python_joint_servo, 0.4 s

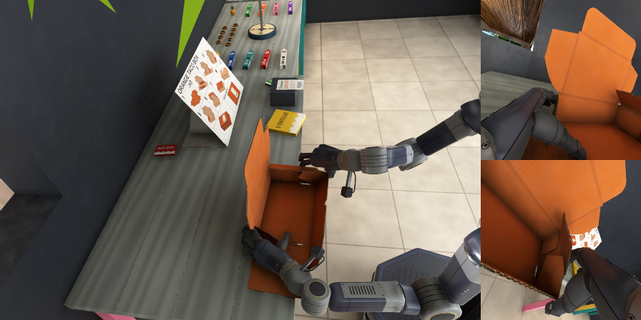R joints -9 40 -46 95 -27 -102 37, 527 -27 59, 28 -37 -89, 96 1 29, 83, tips 14 -3 124, 24 94 126, 6 96 125, -10 40 66, -22 39 60. L joints 31 19 -6 78 82 -54 -24, 602 236 29, 45 -80 -40, -87 -28 -42, 96, tips 28 15 121, 20 -100 126, 4 -107 125, -13 -107 122, -28 -105 102. Torso joints 447. Base. Camera 354 710 874, 37 -60 -70, -90 -42 -12
right.servo_j([-0.150, 0.698, -0.802, 1.650, -0.473, -1.775, 0.639])
right.gripper.move(0.083)
right.move_thumb(0.014, -0.003, 0.124)
right.move_index(0.024, 0.094, 0.126)
right.move_middle(0.006, 0.096, 0.125)
right.move_ring(-0.010, 0.040, 0.066)
right.move_little(-0.022, 0.039, 0.060)
left.servo_j([0.546, 0.331, -0.109, 1.361, 1.435, -0.951, -0.415])
left.gripper.move(0.096)
left.move_thumb(0.028, 0.015, 0.121)
left.move_index(0.020, -0.100, 0.126)
left.move_middle(0.004, -0.107, 0.125)
left.move_ring(-0.013, -0.107, 0.122)
left.move_little(-0.028, -0.105, 0.102)
torso.move(0.447)
base.move(0.000, 0.000, 0.000)

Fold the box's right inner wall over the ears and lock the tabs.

right.servo_j([-0.117, 0.740, -0.790, 1.562, -0.411, -1.616, 0.567])
right.move_thumb(0.015, -0.002, 0.125)
right.move_index(0.025, 0.096, 0.125)
right.move_little(-0.021, 0.039, 0.060)
left.servo_j([0.539, 0.330, -0.107, 1.340, 1.455, -0.943, -0.464])
left.move_thumb(0.012, 0.016, 0.120)
left.move_index(0.021, -0.098, 0.127)
left.move_middle(0.004, -0.106, 0.125)
left.move_little(-0.028, -0.104, 0.102)
